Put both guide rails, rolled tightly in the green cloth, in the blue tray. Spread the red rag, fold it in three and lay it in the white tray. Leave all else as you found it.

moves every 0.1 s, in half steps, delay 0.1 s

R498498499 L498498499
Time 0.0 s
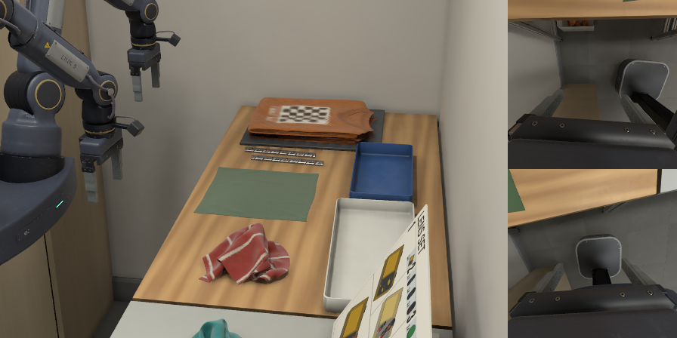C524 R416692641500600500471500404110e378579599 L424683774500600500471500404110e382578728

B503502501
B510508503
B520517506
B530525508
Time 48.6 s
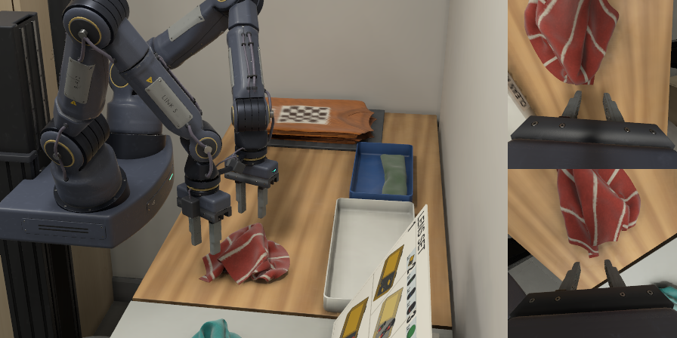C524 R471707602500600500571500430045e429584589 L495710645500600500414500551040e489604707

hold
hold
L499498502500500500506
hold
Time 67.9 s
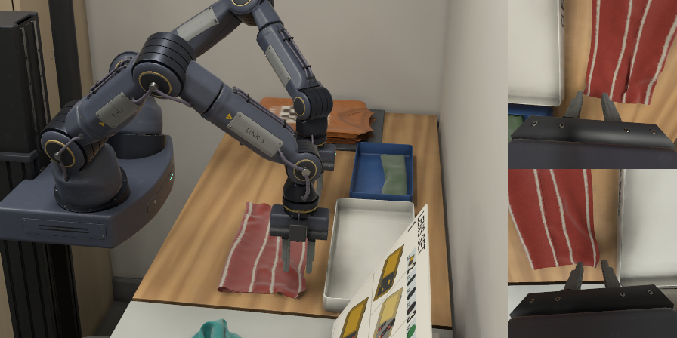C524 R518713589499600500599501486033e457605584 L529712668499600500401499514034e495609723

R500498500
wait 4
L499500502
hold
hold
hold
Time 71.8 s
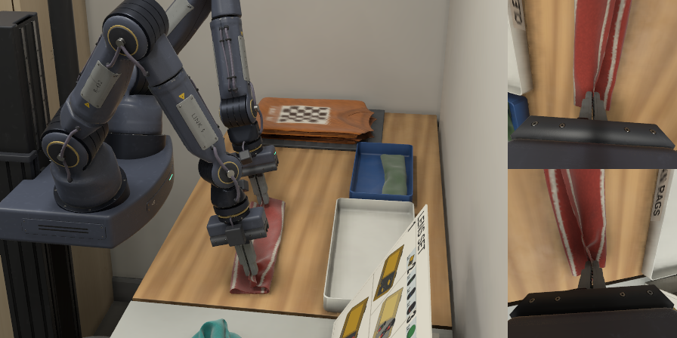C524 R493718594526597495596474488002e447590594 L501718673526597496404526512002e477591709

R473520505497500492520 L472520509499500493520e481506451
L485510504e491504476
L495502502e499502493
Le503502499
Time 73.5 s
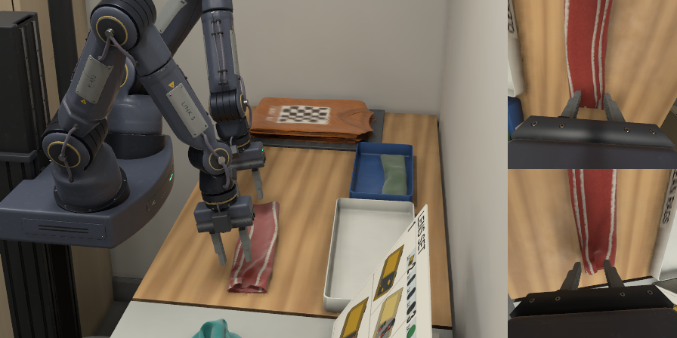C524 R487713599519598495597480487042e440586593 L494713670520598496403520512042e475589712

R501494516 L502494487
L496498498
hold
R497500501500500500503 L499500502498500499503
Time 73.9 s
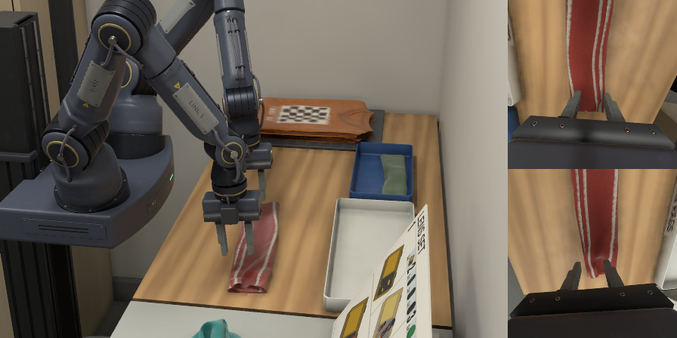C524 R487711603508600498599492487042e440587591 L495711665509600498401509512042e480592715

R499514506500496500500 L493512510500496500500
R501532516498490499500 L482530520499492502500
R500544518498488499500 L479542521499490502500
R500544513500492500496 L486544516498492499495
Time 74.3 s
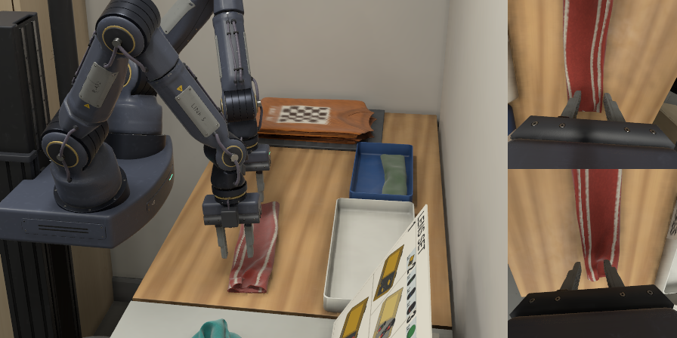C524 R487714605508600498599491490044e444589592 L493714667508600498401509510045e480593714

R499540506 L492542507
R499538502 L496538503
R497528501498500499505 L497528501500500500505
R499510502498500499515
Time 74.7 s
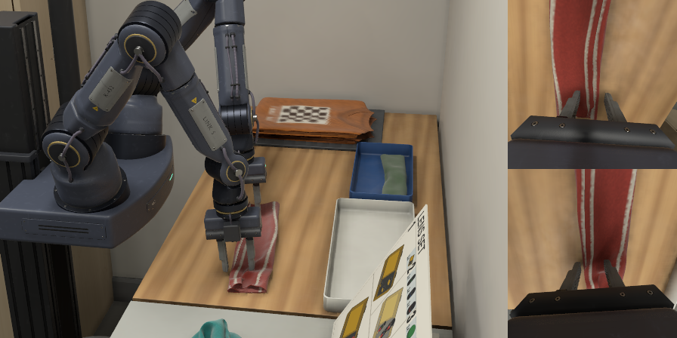C524 R488723606508600499599492494040e452594593 L492723669509600498401509506043e481596707

R499502502 L499502502
R499502502501500498460 L499502502500500500460
hold
hold
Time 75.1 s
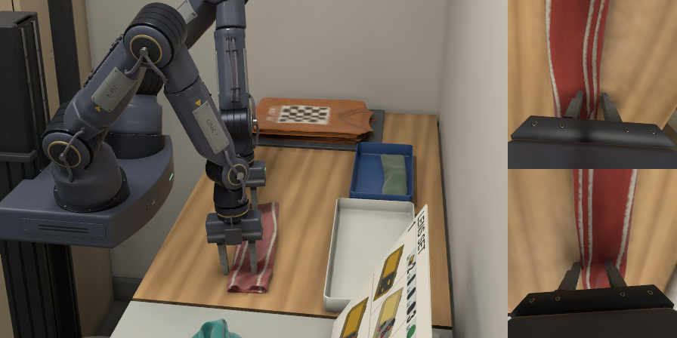C524 R489724606509600498599491494053e453594594 L492724669508600498401508506026e482597706

hold
hold
hold
hold
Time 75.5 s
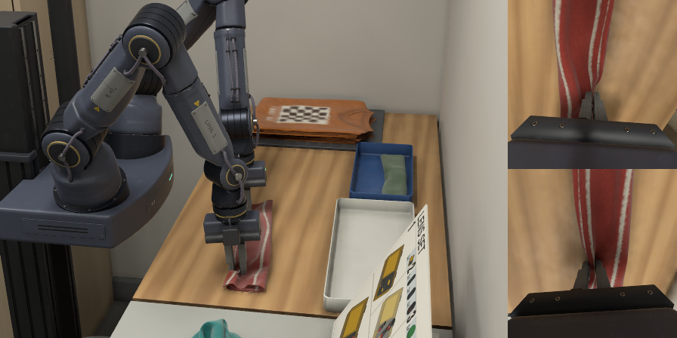C524 R488724606509600499599491494007e453594594 L492724669508600498401508506003e482597706

hold
hold
hold
R505476498 L508478502
R515450496 L518450500
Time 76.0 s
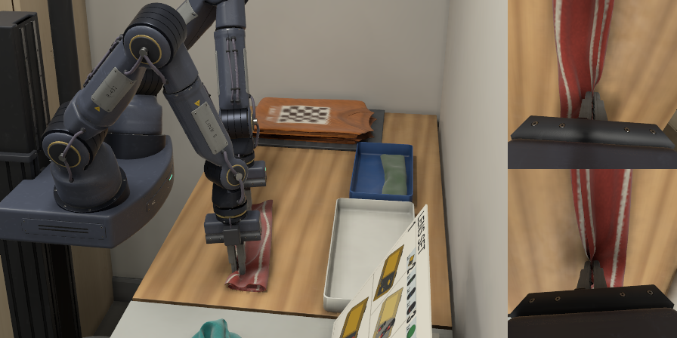C524 R488724606509600498599491494004e453594594 L492724669508600498401508506003e482597706

R528422491 L530422497
R537410487500502500500 L541410493500502500500
R551412480501504503500 L560414484500504500500
R565426475501506503500 L578428475501506503500
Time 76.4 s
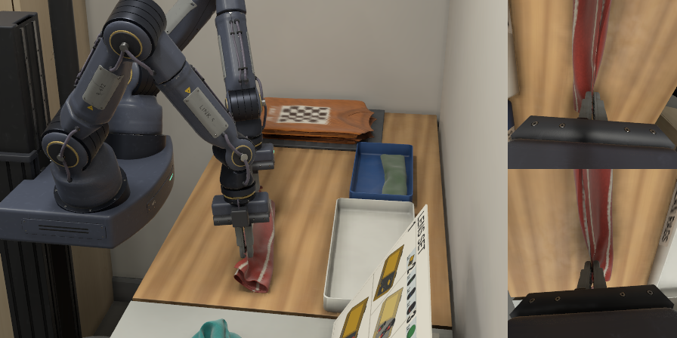C524 R493711604509600498599491493004e443589591 L498711668509600498401509507003e480592717

R574442469501508503500 L591442468501508503500
R575454467501508503500 L593454467501508503500
R578458466499508502500 L596458466502508501500
R582464468500508500500 L599464467502508501500
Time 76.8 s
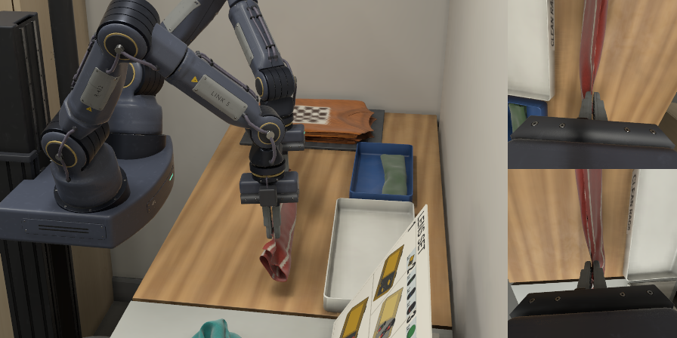C524 R506699599507600499599493489004e443590589 L513699662507600498401507511003e483595721

R591474472499506497500 L604476472500506496500
R596488475498504495500 L607490475499504493500
R605500479497502492500 L610502479500502491500
R603512482497502492500 L605512483498500490500
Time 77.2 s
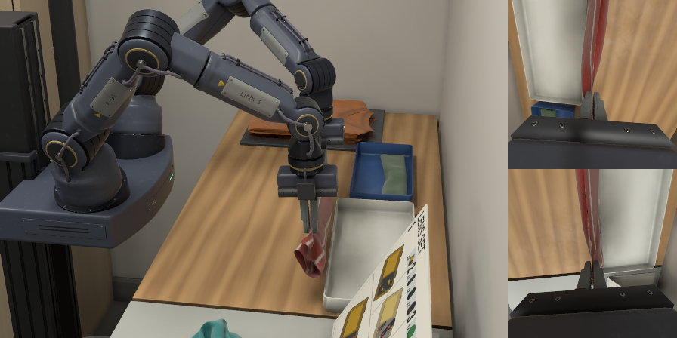C524 R524693592507600499599493484004e453597588 L534693655507600498402507516003e490604715

R600520485498500490500 L599520487498500490500
R590524487498500490500 L592526488498500490500
R586528487 L586530487
R580532489499500493500 L580534489499500493500
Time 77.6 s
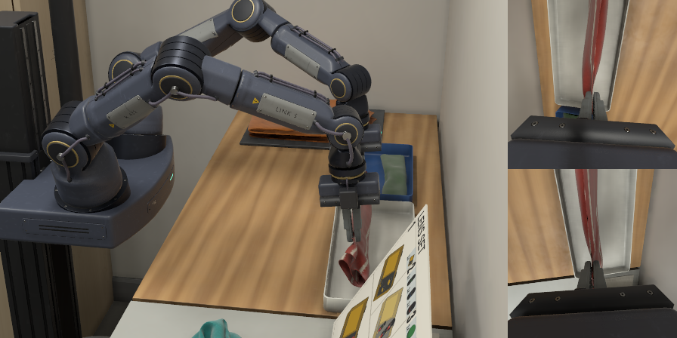C524 R546696588512599498598487484004e466610590 L557696651512599497402513516003e497617707

R566540491498500495500 L566540491499500493500
R547542494 L547544494
R509546500 L509546500501500498500
R471544504499500502500 L471546504501500503500
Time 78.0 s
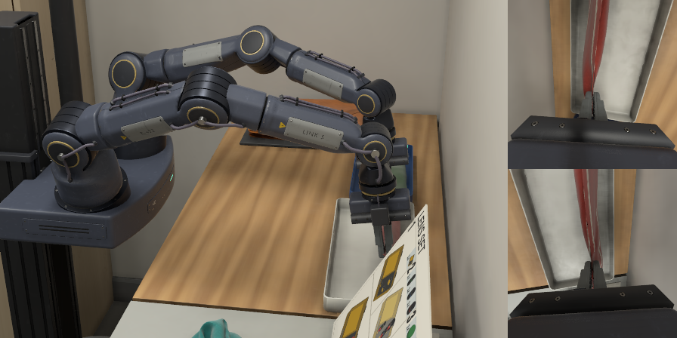C524 R561705586515599497598485484004e476625594 L571705649515599496403516516003e501633698

R448542507500500504500 L449542509502500505500
R445540509501500507500 L446542512501500507500e506490525
R447542508501500507500 L448542511501500507500e506496525
R449542509501502507500 L449542509e505494518
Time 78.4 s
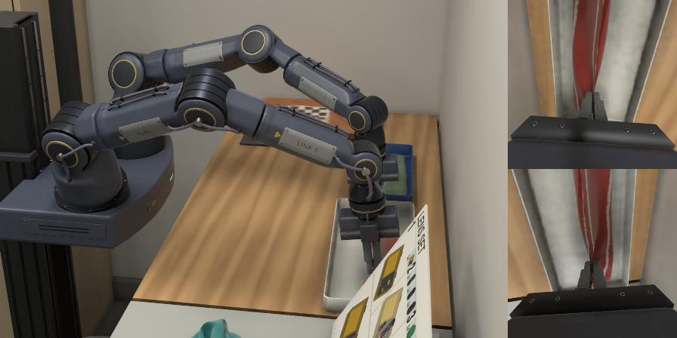C524 R553714587512599497598487484004e474623591 L564714650512599497402512517003e501631702

R457538506 L457538506500500504500
R471530504501500503532 L470532508501500503533
R483520503 L484520506501500503500
hold
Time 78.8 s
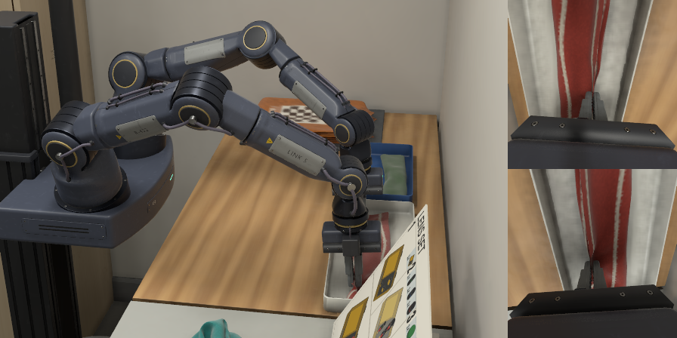C524 R546721588509600498598491483004e473622589 L556721651509600498402510517003e502630705

hold
hold
hold
hold
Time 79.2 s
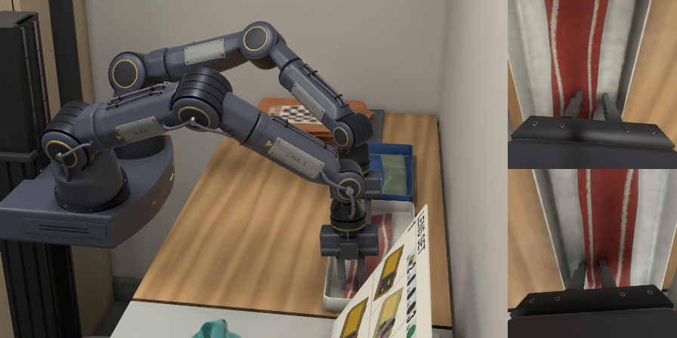C524 R544723588508600498598491483032e473622589 L555723652509600498402509517036e502631705

hold
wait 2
R496472503 L497474501
R495444502 L495446502
R492418503 L492416503
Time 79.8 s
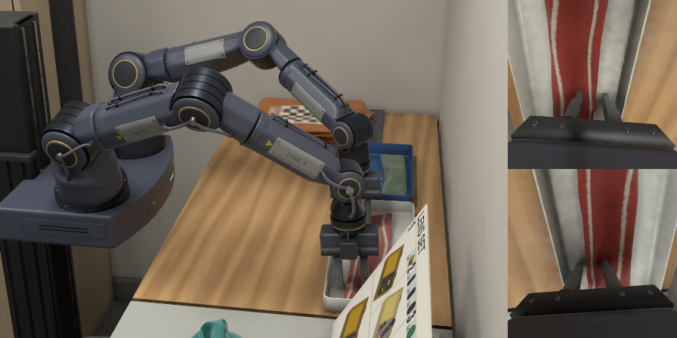C524 R544723588508600498598491483036e472622589 L555723652508600498402509517036e502630705

R488410503500500500506 L487410505500500500506
R473406505 L473406505499500497500
R455408510499500497507 L452410508499500497507
R429422515498500495500 L429422515500500496500
